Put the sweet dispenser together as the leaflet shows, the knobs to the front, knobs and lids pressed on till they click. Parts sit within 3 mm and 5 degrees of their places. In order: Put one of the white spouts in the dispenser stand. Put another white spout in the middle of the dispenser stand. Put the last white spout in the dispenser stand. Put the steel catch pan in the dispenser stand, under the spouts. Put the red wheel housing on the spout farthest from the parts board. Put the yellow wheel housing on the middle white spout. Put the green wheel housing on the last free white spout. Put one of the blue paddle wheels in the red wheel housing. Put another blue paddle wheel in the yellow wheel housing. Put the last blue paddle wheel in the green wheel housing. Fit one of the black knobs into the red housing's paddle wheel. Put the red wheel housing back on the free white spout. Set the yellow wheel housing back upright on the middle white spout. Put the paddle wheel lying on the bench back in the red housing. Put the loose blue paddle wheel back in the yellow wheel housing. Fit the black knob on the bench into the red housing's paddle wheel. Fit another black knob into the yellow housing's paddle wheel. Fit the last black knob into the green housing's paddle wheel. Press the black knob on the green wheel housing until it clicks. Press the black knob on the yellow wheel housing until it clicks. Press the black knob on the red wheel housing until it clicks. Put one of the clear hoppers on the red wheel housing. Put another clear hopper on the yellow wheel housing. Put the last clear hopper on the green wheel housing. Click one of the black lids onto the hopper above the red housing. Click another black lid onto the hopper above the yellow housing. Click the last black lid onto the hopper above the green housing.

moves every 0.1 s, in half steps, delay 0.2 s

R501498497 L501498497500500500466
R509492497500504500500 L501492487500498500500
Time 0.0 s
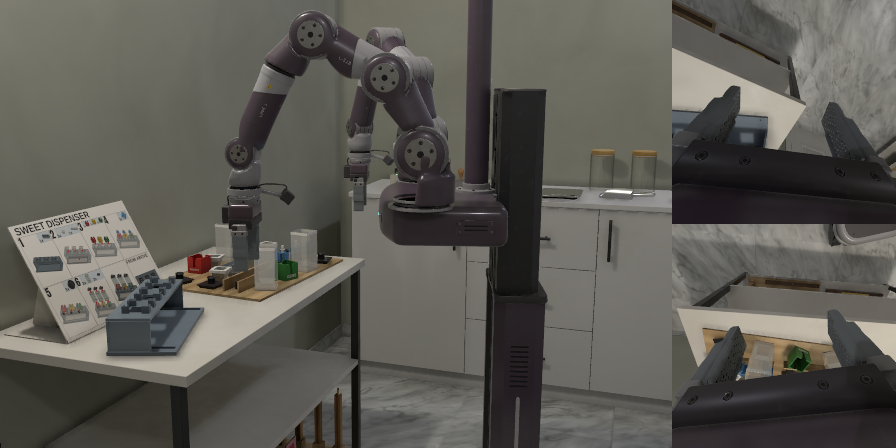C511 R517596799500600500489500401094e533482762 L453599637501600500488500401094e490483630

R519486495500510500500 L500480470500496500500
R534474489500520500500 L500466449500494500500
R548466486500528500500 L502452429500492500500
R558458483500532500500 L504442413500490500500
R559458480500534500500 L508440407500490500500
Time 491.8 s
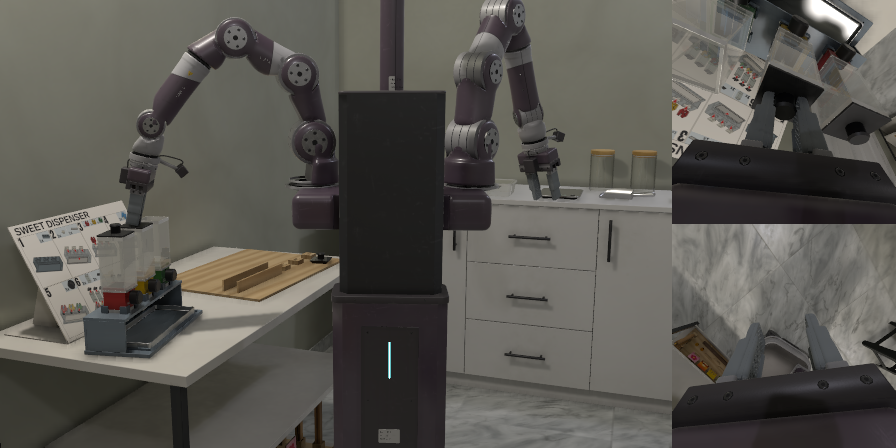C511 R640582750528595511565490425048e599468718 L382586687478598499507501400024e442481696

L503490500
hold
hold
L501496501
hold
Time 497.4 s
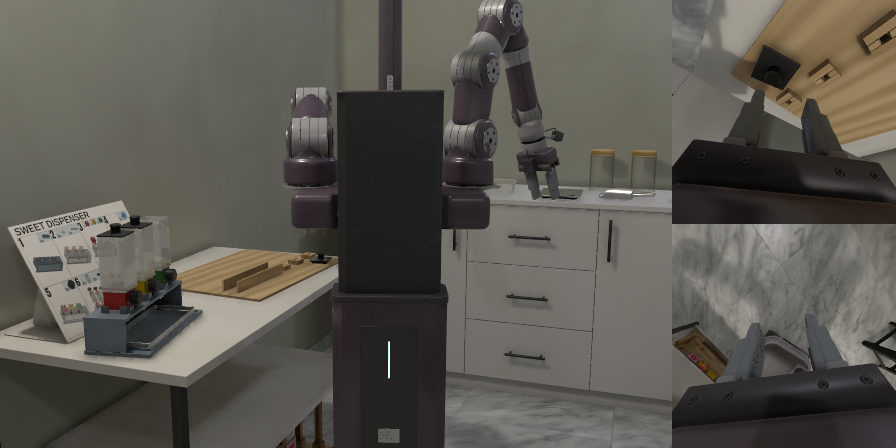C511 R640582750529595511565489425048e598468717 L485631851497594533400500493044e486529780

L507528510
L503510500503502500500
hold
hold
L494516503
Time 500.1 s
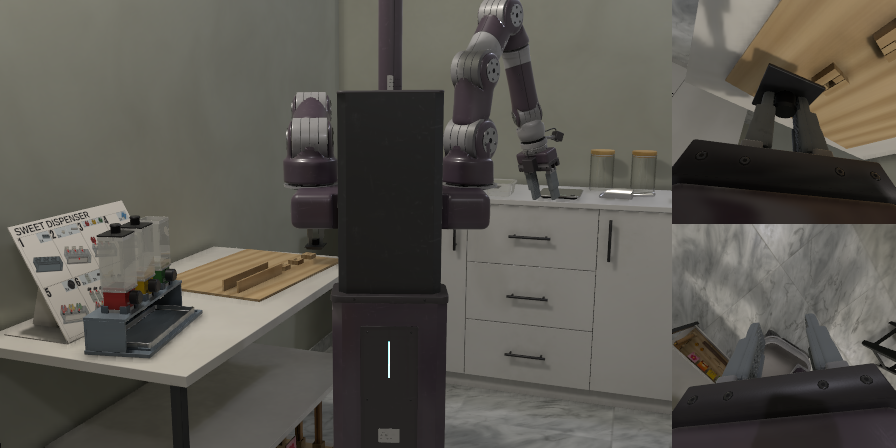C511 R640582750529595511565489425048e598468718 L480630846496593536401500489024e482522777

L442440420497474500500
L439442417499472501500
L439444414499470501500
L439446414497470500500
L439450414497470500500
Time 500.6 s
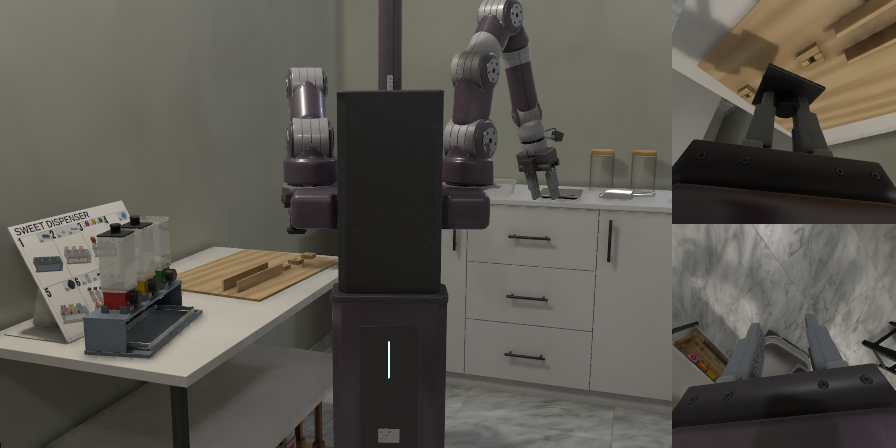C511 R639582750529595511565489425048e598468718 L465614826488593534406500467024e476502763

L437452413497468500500
L437452413499466501500
L437454413499466501500
L435454410499464501500
L436456411497464500500
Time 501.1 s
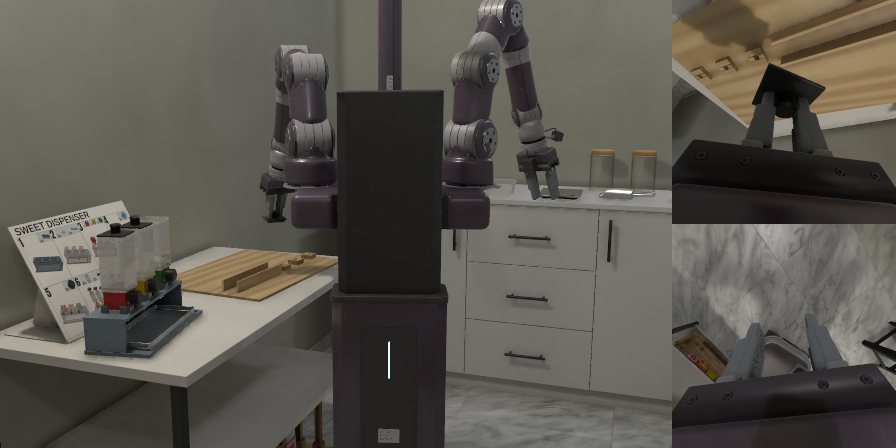C511 R639582750529595511565489425048e598468718 L450601804479593529419500442024e472490745

L435456410497464500500
L435458410499464501500
Re499500499 L436458408499464501500e490460453
L436460408497464500500
L436462408497466500500
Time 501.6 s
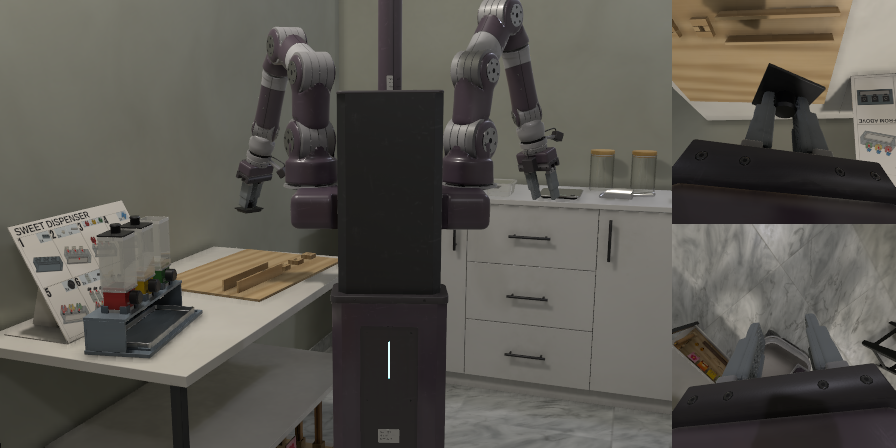C511 R639582750529595511565489425048e598468718 L433590781472594521441500419024e469480730

L435464407499466501500
L433464406499466501500
L435464407499466501500
L435466407499468501500
L435468407497470500500
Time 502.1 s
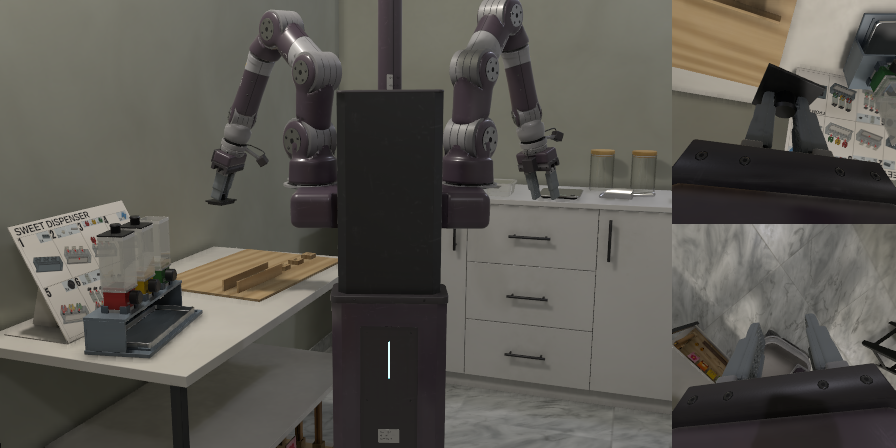C511 R639582750529595511565489425048e598468718 L417581757468594512467501405024e467472719

L435472404497472500500
L435476404499472501500
L433480403497474503500
L436486403497476503500
L436498405499480501500
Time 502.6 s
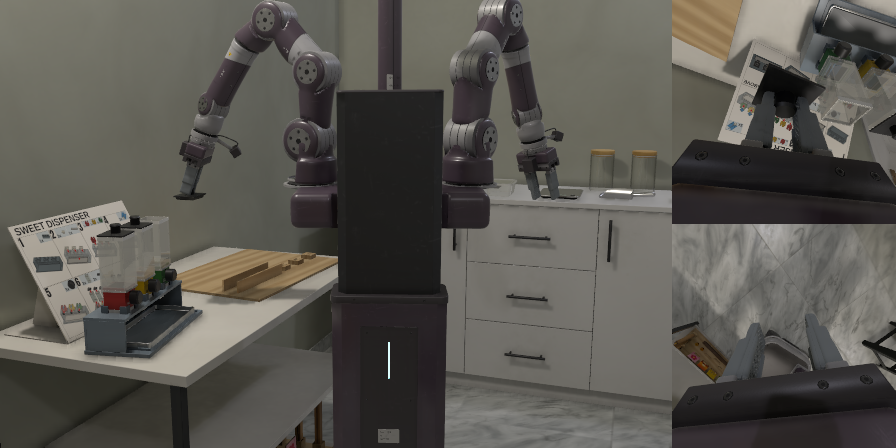C511 R639582750529595511565489425048e598468718 L400574733466594504493501400024e463469712

L440510413497482500500
L456524437497488500500
L474532463
L490522484
L497506494499498501500
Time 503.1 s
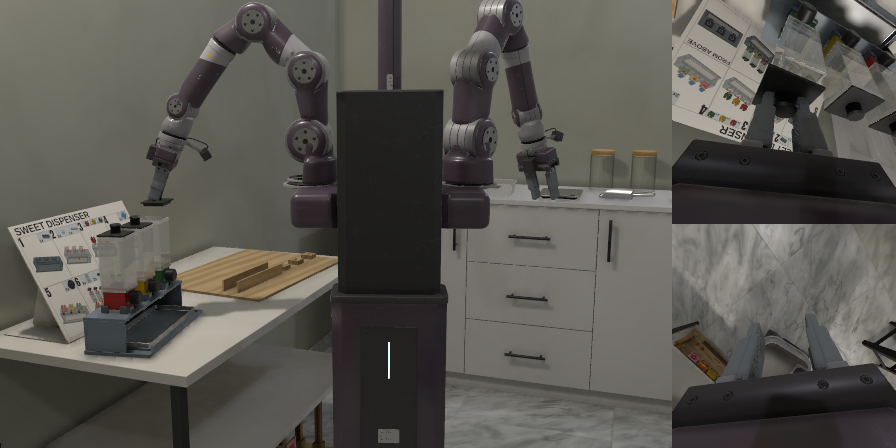C511 R639582750529595511565489425048e598468718 L386577713467594498507501400024e452473708

hold
hold
L500508500500500503500
L500518500501502504500
L500520500
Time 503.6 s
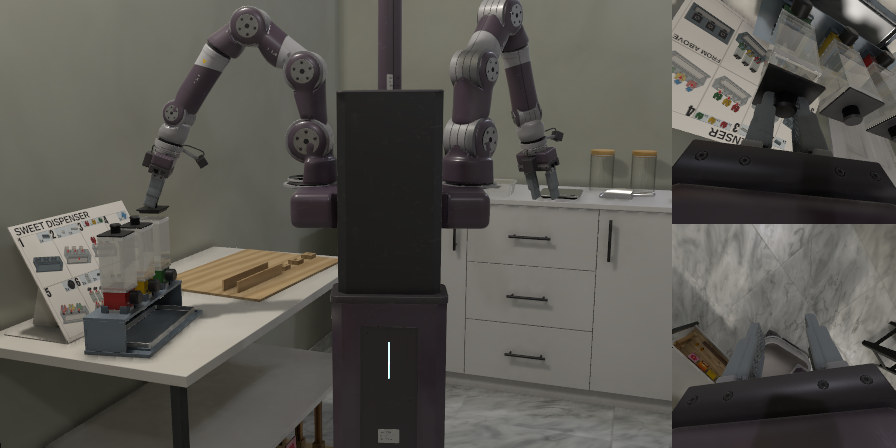C511 R639582750529595511565489425048e598468718 L385580712466594497508500400024e451474708

L501518499
L501514499
L501510499
L500506500
hold
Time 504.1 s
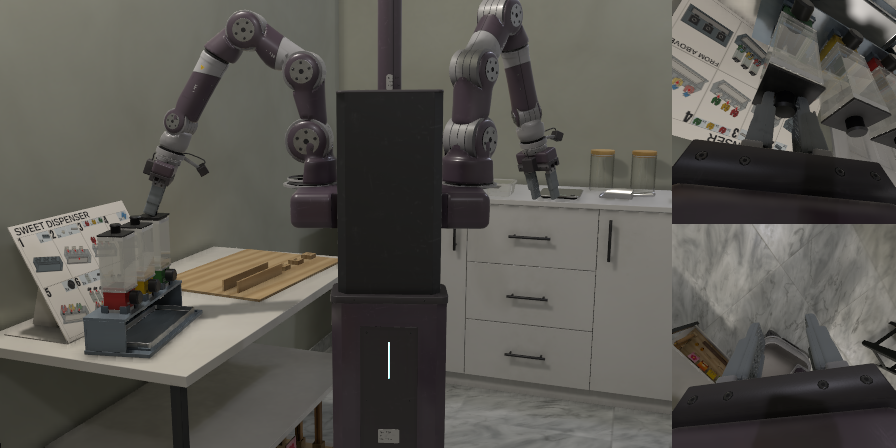C511 R639582750529595511565489425048e598468718 L386585712464593498507501400024e449476708

hold
hold
L500510500
L500518500
L501524499
